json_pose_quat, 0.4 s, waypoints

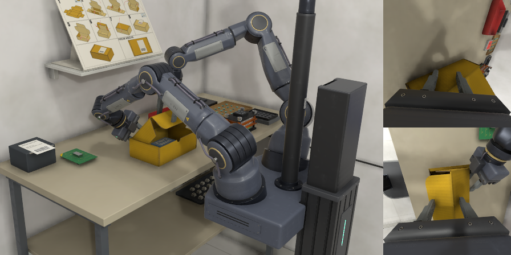R 481 6 1030, 18 1 -98, 98 1 18, 60. L 603 18 911, -16 -70 -69, 1 -70 71, 44. Base. Camera -617 1252 1604, 58 -74 -35, -78 -62 2
{"right": {"position": [0.481, 0.006, 1.030], "rotation": [0.062, 0.702, 0.707, 0.065], "gripper": 0.060}, "left": {"position": [0.603, 0.018, 0.911], "rotation": [0.384, 0.920, -0.024, -0.075], "gripper": 0.044}, "base": [0.000, 0.000, 0.000]}

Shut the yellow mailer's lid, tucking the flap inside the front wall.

{"right": {"position": [0.494, 0.005, 1.009], "rotation": [0.090, 0.694, 0.708, 0.091]}, "left": {"position": [0.601, 0.017, 0.911], "rotation": [0.384, 0.920, -0.025, -0.077]}}
